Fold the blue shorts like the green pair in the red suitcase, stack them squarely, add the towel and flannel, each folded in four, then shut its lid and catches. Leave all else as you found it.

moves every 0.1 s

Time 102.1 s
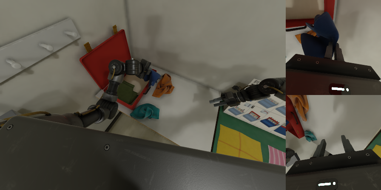C558 R621656330443582511580558485050e649568268 L512626385549564559542423548008e448628310 E510558

L471501521502494500500e481501502
L472501521502494500500e481501501
L471501520501493499500
L471500520501493499500
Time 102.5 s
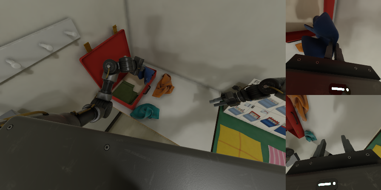C558 R621656330443582511580558485050e649567268 L502627392545563564538422550008e440628311 E510558

L472502519501494500500
L471503520500496500500
L470504520499497500500
L468508521498498500500
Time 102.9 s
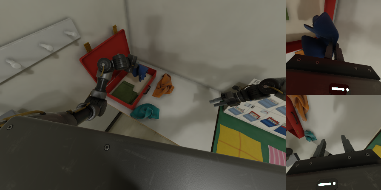C558 R621656330443582511580558485050e649568268 L489628402540563567534422553008e432626313 E510558

L468511521497498500500
L470514519497498500500e487493506
L476517515497499501500e490496503
L485520507497499501500
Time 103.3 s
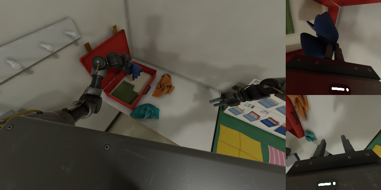C558 R621656330443582511580557485050e649568268 L477634409538566565534425557008e426624316 E510558

L492522499497499501500
L495526492497499501500
L493529488497500501500
L493526487497500501500
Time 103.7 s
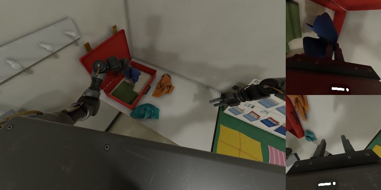C558 R621656330443582511580558485050e649568268 L474644408537569562535428560008e423626312 E510558

L494520490498500501500
L497510494
L499504498
hold
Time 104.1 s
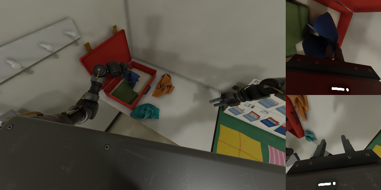C558 R621656330443582511580557485050e649568268 L472650405536571561536429561008e421628309 E510558

hold
hold
hold
hold
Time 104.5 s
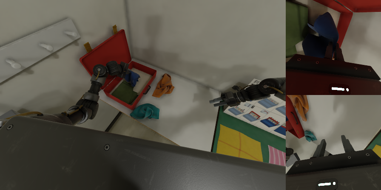C558 R621656330443582511580558485050e649568268 L472650405536571561536429561008e421628309 E510558

hold
hold
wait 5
L498503496499500500500
L496508493498500501500
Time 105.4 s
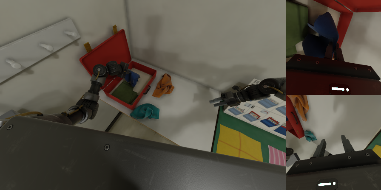C558 R621656330443582511580558485050e649568268 L472650405536571561536429561008e421628309 E510558

L493513489498500501500
L492515486497500502500
L491516485497500502500
L491516485497500502500e497507488
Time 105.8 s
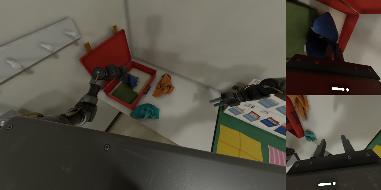C558 R621656330443582511580558485050e649568268 L470655400535573558537432563008e419630306 E510558

L491517484497500501500
L491515483497499501500
L490515483497499502500
L490514483496500502500
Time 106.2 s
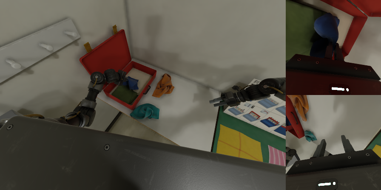C558 R621656330443582511580558485050e649568268 L465662393532577555539436566008e416633300 E510558

L492511487
L494508491498500501500
L497505495
hold
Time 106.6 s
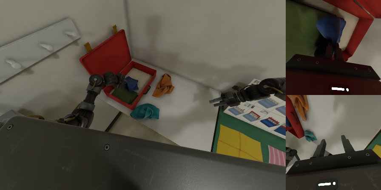C558 R621656330443582511580558485050e649568268 L463666389531579553540438568008e415634297 E510558

hold
hold
L498503497
L496506493499500501500
L494510489498500501500
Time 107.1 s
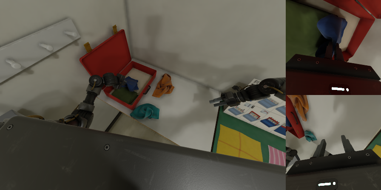C558 R621656330443582511580558485050e649568268 L462667388531579553540439568008e414635296 E510558

L492512487498500501500
L491513485498500501500
L491513484498500501500
L491511484497500501500
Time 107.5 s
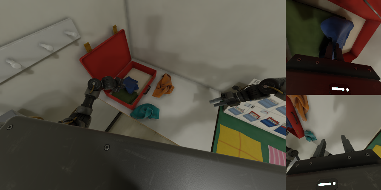C558 R621656330443582511580558485050e649568268 L459672382530581551541441570008e411636291 E510558

L490511483496500502500
L490510483496500503500e497503491
L490510482496500503500e498503491
L490509482495500503500
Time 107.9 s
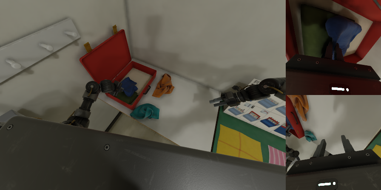C558 R621656330443582511580558485050e649568268 L455676376528584547543445572008e409637287 E510558

L489508483495500503500
L491507485496500502500
L494505489497500501500
L497502494498500501500
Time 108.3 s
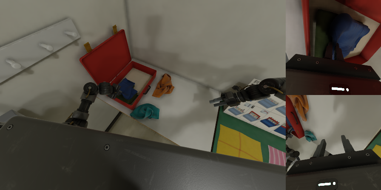C558 R621656330443582511580558485050e649568268 L452679369525587542544451575008e408638285 E510558

hold
hold
hold
hold
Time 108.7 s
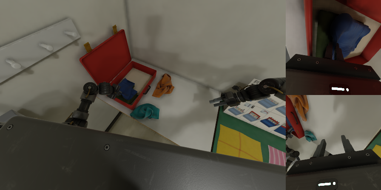C558 R621656330443582511580558485050e649568268 L451679369525587542545452575008e407637286 E510558

L499501498498500501500
L499501496496500502500e498496509
L500502494494500503500e497493514
L500502492493500504500e496491519
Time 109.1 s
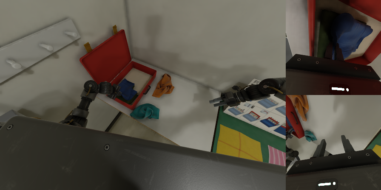C558 R621656330443582511580558485050e649568268 L451680367522590537546457578008e407636288 E510558

L500501492492500504500e490486524
L498501492492500504500e482480527
L497501493493500504500e481480524
L498502494495500503512e486485518
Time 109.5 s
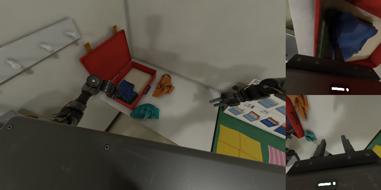C558 R621656330443582511580558485050e649568268 L451680364517594530548466581008e401629298 E510558

L499501497e493492510
Le497496504
hold
L501500500500500500506
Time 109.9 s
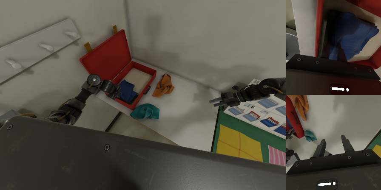C558 R621656330443582511580558485050e649568268 L450680364516595528548468582026e400627300 E510558

L501498501
L502497503e498496506
hold
hold
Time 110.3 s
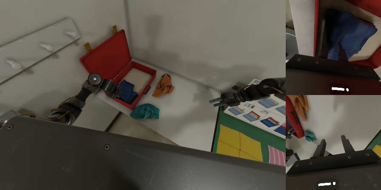C558 R621656330443582511580558485050e649568268 L451679365516595528548467582026e399626302 E510558

hold
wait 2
L499493499500500499500e492493504
L499485498501500499500e483486508
L498477497503500499500e476478512
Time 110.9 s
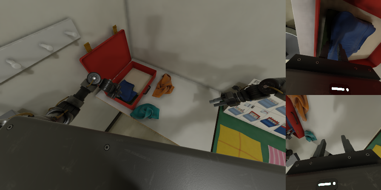C558 R621656330443582511580558485050e649568268 L451678364517594528548467582026e396623303 E510558

L498473496503500498504e475475513
L498471498504500497500e476476510
L500470500506501496511e477478506
L502470502508501495500e477481501
